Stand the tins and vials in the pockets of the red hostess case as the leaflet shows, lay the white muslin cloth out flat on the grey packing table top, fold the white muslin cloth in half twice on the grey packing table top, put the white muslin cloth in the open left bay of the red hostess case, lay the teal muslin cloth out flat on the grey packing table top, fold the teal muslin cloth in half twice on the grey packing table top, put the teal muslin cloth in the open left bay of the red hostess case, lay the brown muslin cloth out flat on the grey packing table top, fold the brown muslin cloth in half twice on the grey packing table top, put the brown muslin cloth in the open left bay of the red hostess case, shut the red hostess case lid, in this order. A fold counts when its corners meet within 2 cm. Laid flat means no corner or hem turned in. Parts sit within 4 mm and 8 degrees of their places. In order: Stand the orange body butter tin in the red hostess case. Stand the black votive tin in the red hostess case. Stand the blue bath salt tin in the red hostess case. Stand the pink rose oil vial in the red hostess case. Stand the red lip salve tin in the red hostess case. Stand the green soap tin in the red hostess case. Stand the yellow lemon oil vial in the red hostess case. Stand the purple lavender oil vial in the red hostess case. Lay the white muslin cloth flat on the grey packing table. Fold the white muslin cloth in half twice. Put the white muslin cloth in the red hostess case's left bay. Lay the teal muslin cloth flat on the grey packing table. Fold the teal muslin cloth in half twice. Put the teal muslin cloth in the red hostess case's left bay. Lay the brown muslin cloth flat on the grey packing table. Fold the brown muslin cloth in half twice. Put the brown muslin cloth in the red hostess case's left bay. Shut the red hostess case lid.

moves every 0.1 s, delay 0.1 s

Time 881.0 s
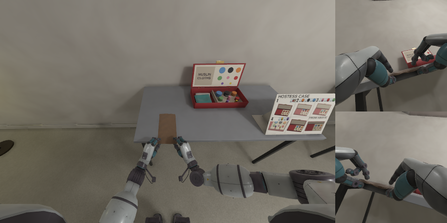C548 R520683345453544576500413550010t521534653i524574655m509554593e639621268 L492682344547544577500587450004t522460653i524424655m509446593e434654187 E500548

R500497499i500495500 L500497499t500495500i501505500
Ri501494500 L500498499t500495500i501505500
R500498500i501494500 L500498499t500495500i501505500
R499498499i501494499 Lt500495500i501505500
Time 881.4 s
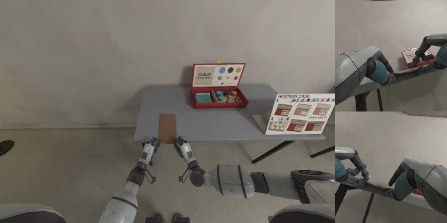C548 R520682344453544576500413550007t521534653i525568656m509554593e639621268 L492681344547544577500587450000t522453654i525430655m509446593e434654186 E500548

R500498499t500503500i500498500 L500499499t499494499i500506499
R500499500t501508499i501495499m500500499 L500499499t500493499i501507498
Rt500503500i500498500m499500500 L500499500t500495499i500504499
Rt500504500 Lt500491497i501508497m500500499
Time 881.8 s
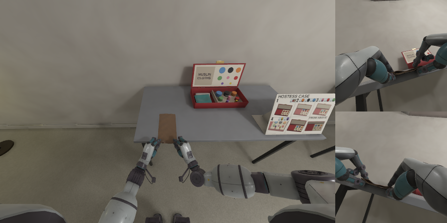C548 R520681344453544576500413550000t522539653i526562654m509554592e640621268 L492681343547544577500587450000t521452654i525431656m509446593e434654186 E500548

Rt500505500 Lt501487496i502513496m500500496
Rt500506500 Lt502484495i503516495
Rt500506500 Lm500500496
Rt500507500m501500500 Lm500500496
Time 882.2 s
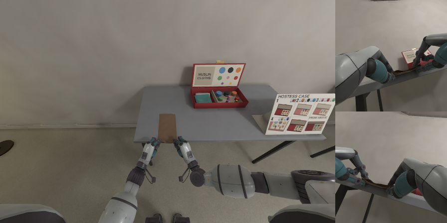C548 R520681344453544576500413550000t521541654i525563654m508554593e640621268 L492681344547544577500587450000t521452654i525432656m509446590e434654186 E500548

Rt500508500 Lm500500496
Rt500505499i500499500 Lm500500496
Rt501510497i501492498m500500498 Lm500500496
Rt501514495i502486495m500499496 Lm500500496
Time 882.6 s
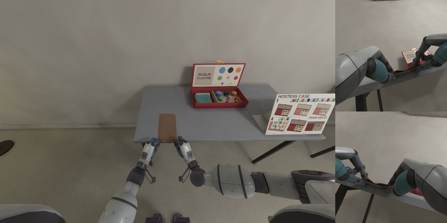C548 R520681344453544576500413550000t521545654i525566655m509554593e640621268 L492681344547544577500587450000t521452654i525432656m509446584e434654186 E500548

Rt502515495 Lm500500496
Rm500500496 Lm500499497
Rm500500496
R500497500499500500500m500500496 L500498500499500500500m500498499
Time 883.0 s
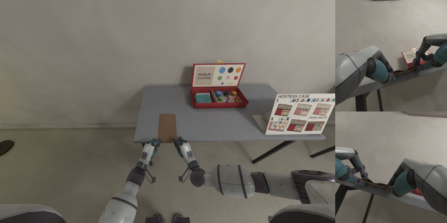C548 R520681344453544576500413550000t521545654i525565655m509554588e640621268 L492681344547544577500587450000t521452654i525432656m509446580e434654186 E500548

R500493500497500500500m500500496 L500495500497500500500m500499499
R500488502495500500500m500500496 L500491501495500500500
R500484504493500500500m500500496 L501488502493500500500
R501482507491500499500m500500497e511485504 L501485504491500500500
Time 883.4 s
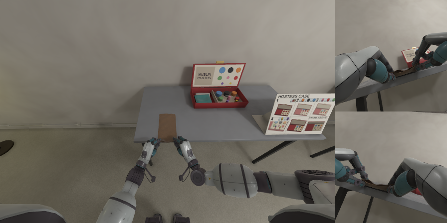C548 R520678345453548574500416554000t521545654i525565655m509554582e641619267 L492678344547548574500584445000t521452654i525432656m509444579e432653186 E500548

R501482509490500499500m500501497e511483506 L500483506490500500500
R500482512490501500500e509484506 L500482509490500500500
R500483514489501499500m500502499e508485507 L500482512490499501500
R500484516489501499500m500501499e507485509 L500482513490499501500
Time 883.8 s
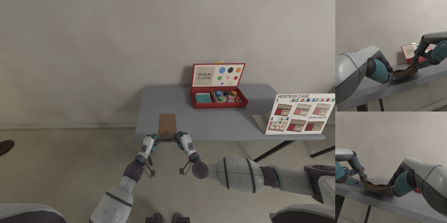C548 R520671348453557568500424565000t521545654i525565655m509555579e646613270 L492673346547557567500576435000t521452654i525432656m509444578e423653189 E500548

R501485516489501499500 L501483514489499500500
R501485516489500499500 L500483515489500500500
R500487515489500500500 L500486514489500500500e473499533
R500487515490500500500 L499487514490500500500
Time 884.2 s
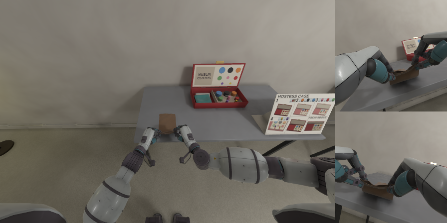C548 R520665355455569556500437577000t521545654i525565655m509556578e648606274 L492665353545569556500563423000t521452654i525432656m509444578e414653200 E500548

R500488514490500500500 L500486514490500500500
R501488514489500499500 L500486514489500500500
R501489514489500499500e502480517 L500488514489500500500
R500489515489500500500e501479518 L500489514489501501500
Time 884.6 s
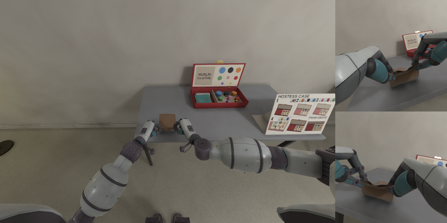C548 R520660360455576547500448585000t521545654i525565655m509556578e650600279 L493661357545576547501552415000t521452654i525432656m509444578e406652215 E500548

R500491515489500500500e500480518 L500489515489501500500
R500492516489500499500 L499490516489500500500
R500491517489500499500 L500490517489500500500
R500490518489500500500 L500489519490500500500
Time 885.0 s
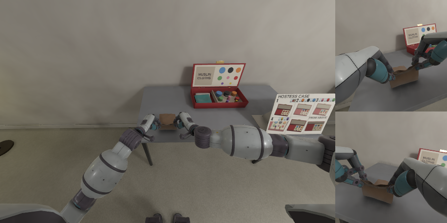C548 R520657366455582534500462592000t521545654i525565655m509556578e650592286 L492657363545582534501538407000t521452654i525432656m509444578e401651230 E500548

R500492519489500500500 L499491520490500500500
R501493520489500499500e495477521 L500492520489500500500
R500493520489500499500e494475522 L500492520489500500500
R500495521489500500500e493477521 L500494520489500500500
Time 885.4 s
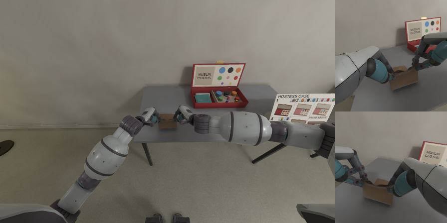C548 R520654373455587521500477597000t521545654i525565655m509556578e648584294 L492653371545587521501523403000t521452654i525432656m509444578e401649247 E500548

R500498520489500500500 L500497520489501500500
R501500521489500499500 L500499521489501500500
R501502521489500499500 L500501521490500500500
R500506521489499499500 L500505521490500500500
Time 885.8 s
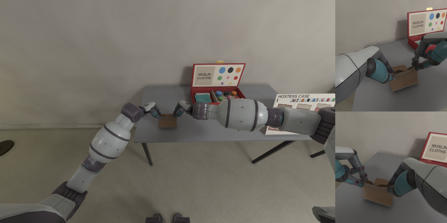C548 R520653382455589507500493600000t521545654i525565655m509556578e645575303 L492652379546589506500507400000t521452654i525432656m509444578e403645262 E500548

R501508521489500499500e486483521 L499508521489500500500
R501509521489500500500e484483521 L499508521489500500500
R501511521490500500500e483486519 L500510520490500500500
R500513521490500500500i502486495 L500513520490500500500
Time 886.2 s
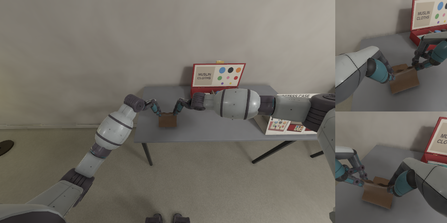C548 R520656390455589492500509600000t521545654i525565655m509556578e639569311 L492655387546589492500491400000t521452654i525432656m509444578e407642274 E500548

R500516520489500499500 L500516520490500500500
R500520519489500499500 L500519520490500500500
R500521519490500499500 L499520520490499500500
R500520516491500500500 L499520516491499500500
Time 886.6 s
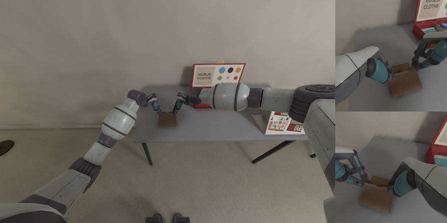C548 R520663398455586478499525597000t521545654i525565655m509556578e630566320 L492662396546586478500476403000t521452654i525433656m509444578e412639285 E500548

R500517512492500500500 L500517513493500500500
R500513508495500500500e486504508 L500513509495500501500
R500510505497500499500 L500509505496500501500
R500506503 L500505503
